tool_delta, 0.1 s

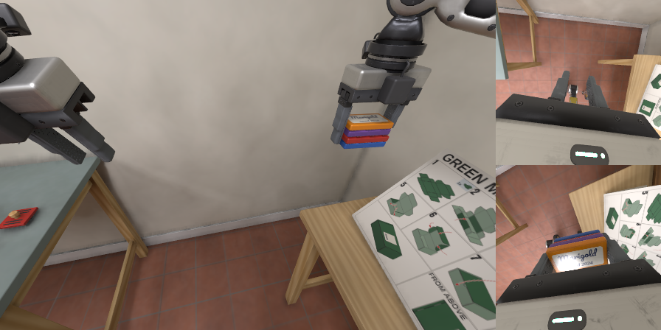R 215 182 321, 0 100 0, 100 0 10, 80. L -226 155 221, 5 94 33, 100 -7 4, 34. Base. Camera 524, 0 62 78, 100 0 0

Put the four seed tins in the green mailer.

R499500499500500500489 L499500499 B492500510
